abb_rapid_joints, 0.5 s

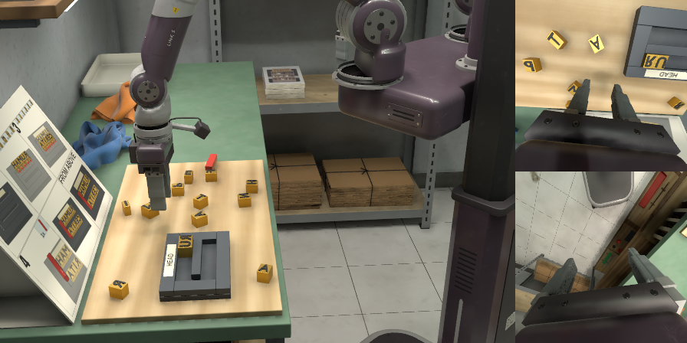R joints -15 11 25 124 0 21 15, 330 -115 200, 0 0 -100, 0 100 0, 94. L joints 56 40 30 88 -1 23 -12, 279 522 82, -1 0 -100, -69 73 1, 41. Torso joints 795. Base. Camera -659 1137 675, 66 -61 -44, -69 -73 -2
T_ROB_R: MoveAbsJ [-15.1,10.7,24.7,123.6,0.0,21.1,15.1], vmax, fine, tool0;
T_ROB_R: g_MoveTo 94.0;
T_ROB_L: MoveAbsJ [56.3,39.9,29.6,87.7,-1.4,23.4,-11.6], vmax, fine, tool0;
T_ROB_L: g_MoveTo 40.5;
Set_torso [795.0];
Set_base [0.0,0.0,0.0];

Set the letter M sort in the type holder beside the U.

T_ROB_R: MoveAbsJ [-15.1,10.6,24.7,123.6,0.0,21.1,15.0], vmax, fine, tool0;
T_ROB_L: MoveAbsJ [48.4,45.3,27.7,81.5,0.0,26.3,38.8], vmax, fine, tool0;
Set_base [0.0,-0.1,0.0];
